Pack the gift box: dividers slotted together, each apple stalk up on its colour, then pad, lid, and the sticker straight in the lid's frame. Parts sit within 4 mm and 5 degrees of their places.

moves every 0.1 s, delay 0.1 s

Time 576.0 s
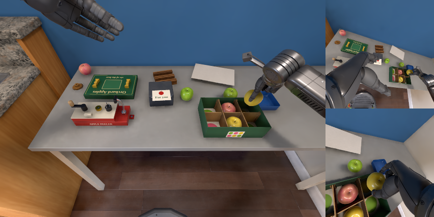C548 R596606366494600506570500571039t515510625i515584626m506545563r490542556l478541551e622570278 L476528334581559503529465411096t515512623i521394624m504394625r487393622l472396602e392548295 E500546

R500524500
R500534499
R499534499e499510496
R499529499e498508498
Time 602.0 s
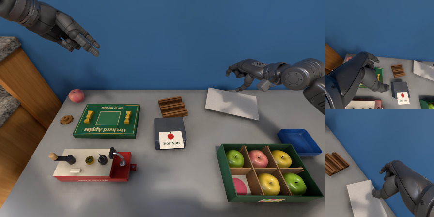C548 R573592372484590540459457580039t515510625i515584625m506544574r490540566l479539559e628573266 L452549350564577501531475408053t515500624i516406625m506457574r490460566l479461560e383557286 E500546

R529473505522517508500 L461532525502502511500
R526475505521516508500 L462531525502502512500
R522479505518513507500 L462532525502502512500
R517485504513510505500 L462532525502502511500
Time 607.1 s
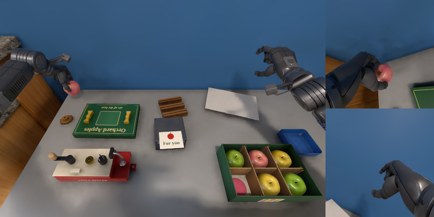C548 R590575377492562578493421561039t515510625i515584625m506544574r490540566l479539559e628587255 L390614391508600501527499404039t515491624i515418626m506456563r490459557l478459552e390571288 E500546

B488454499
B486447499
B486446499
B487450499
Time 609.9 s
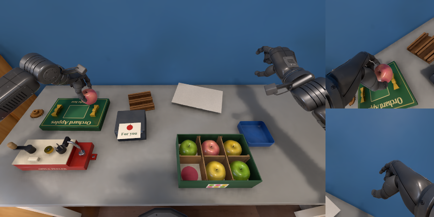C548 R590576377491562578493421561039t515510625i515584625m506544574r490540566l479539559e626587255 L421608369508600501502500400040t515491624i515418626m506455563r490458556l478458551e379572276 E500546

L548490466499511500500
L547490466500511499500
L548490466500511499500
L547490466500511500500
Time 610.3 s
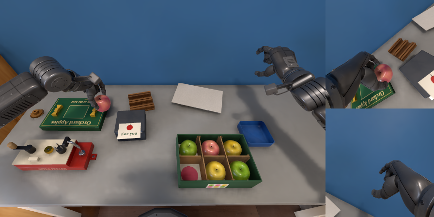C548 R590576377491562578493421561039t515510625i515584625m506544574r490540566l479539559e626587255 L440605355507600499488500401040t515491624i515418626m506455563r490458556l478458551e379572276 E500546

L547490466499511500500
L547490467499510500500
L547490467500511499500
L547490467500511499500e518501520
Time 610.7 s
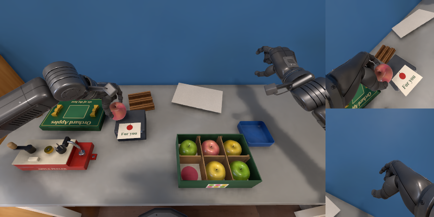C548 R590576377491562578493421561039t515510625i515584625m506544574r490540566l479539559e626587255 L459601342507600498473500404040t515491624i515418626m506455563r490458556l478458551e383574281 E500546

L547490466500511500500
L546490466500510500500
L546490466499510500500
L546490466499511500500
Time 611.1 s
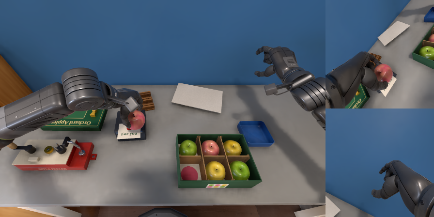C548 R590576377491562578493421561039t515510625i515584625m506544574r490540566l479539559e626587255 L479598329507600497459500409040t515491624i515418626m506455563r490458556l478458551e392575290 E500546

L546490466500511500500
L546490466500510499500
L547490466500511499500
L547490466500511499500
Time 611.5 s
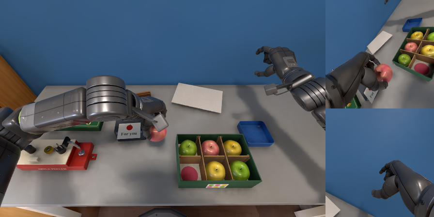C548 R590576377491562578493421561039t515510625i515584625m506544574r490540566l479539559e626587255 L497594315506600496446500416040t515491624i515418626m506455563r490458556l478458551e407576301 E500546

L546492466500511500500e551493520
L544496467500510500500
L538512472500508500500
L529528478500507499500
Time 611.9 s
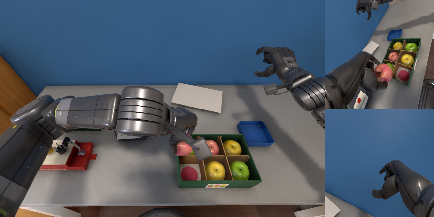C548 R590576377491562578493421561039t515510625i515584625m506544574r490540566l479539559e626587255 L516592302505600495434500425040t515491624i515418626m506455563r490458556l478458551e427574309 E500546

L516534486
L505530494
L499517499
L499506500
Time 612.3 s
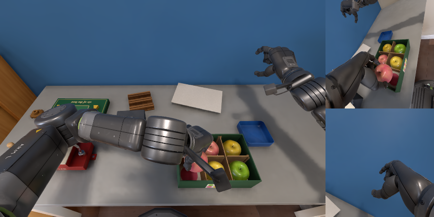C548 R590576377491562578493421561039t515510625i515584625m506544574r490540566l479539559e625587256 L525604296505600495430500429040t515491624i515418626m506455563r490458556l478458551e434581307 E500546

hold
hold
hold
hold
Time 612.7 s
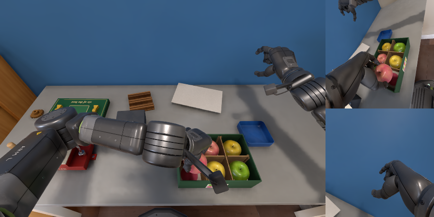C548 R590576377491562578493421561039t515510625i515584625m506544574r490540566l479539559e626587256 L525606296506600495430500429040t515491624i515418626m506455563r490458556l478458551e433582307 E500546

L498499499
L497499499
hold
hold
L499498500
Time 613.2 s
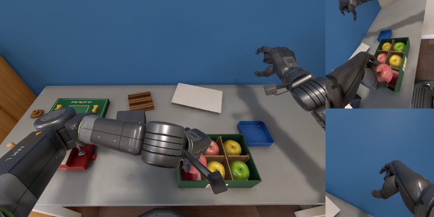C548 R590576377491562578493421561039t515510625i515584625m506544574r490540566l479539559e626587256 L524606296506600495430500429040t515491624i515418626m506455563r490458556l478458551e433582307 E500546

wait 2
L499512499
L499525499
L499534499
L498535499e492516491
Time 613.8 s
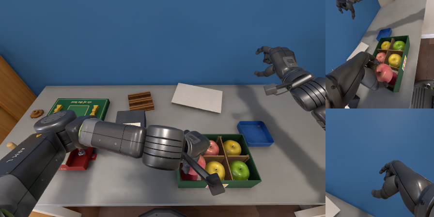C548 R590576377491562578493421561039t515510625i515584625m506544574r490540566l479539559e626587256 L524611296506600495430500429040t515491624i515418626m506455563r490458556l478458551e432585305 E500546

L498530499
L499523500
L499515499
L499511499
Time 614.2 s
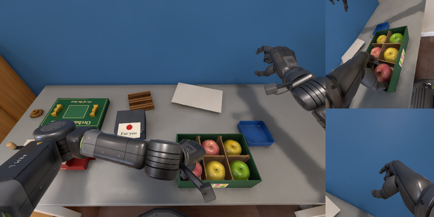C548 R590575377491562578493421561039t515510625i515584625m506544574r490540566l479539559e626587255 L524623296506600495430500429040t515491624i515418626m506455563r490458556l478458551e429591302 E500546

L499506499
hold
hold
hold
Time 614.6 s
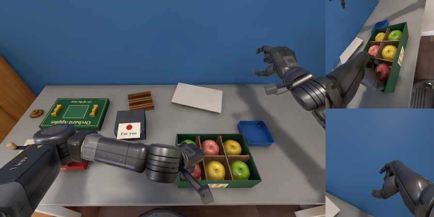C548 R590575377491562578493421561039t515510625i515584625m506544574r490540566l479539559e626587256 L524626296506600495430500429040t515491624i515417626m506455563r490458556l478458551e428592301 E500546

Lt500492500i501508500
L499498500t499500500i500501500
L499497500t500501500i500499500
L499495500
L499487499
L499478499
L499468499m500501502r500501501l500501501
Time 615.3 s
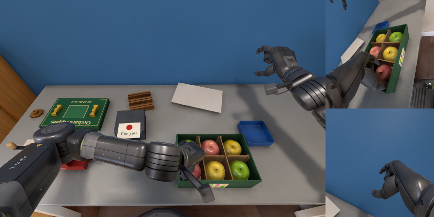C548 R590575377491562578493421561039t515510625i515584625m506544574r490540566l479539559e626587256 L524623296506600495430500429041t516492624i515416626m506455563r490458556l478458551e428592301 E500546

L499463499t499499500m500501505r501503503l500500503
L499466499m500500506r500501506l500501504e509480511
L500474499i500499500m500500506r500501505l501502506
L500485499m500500506
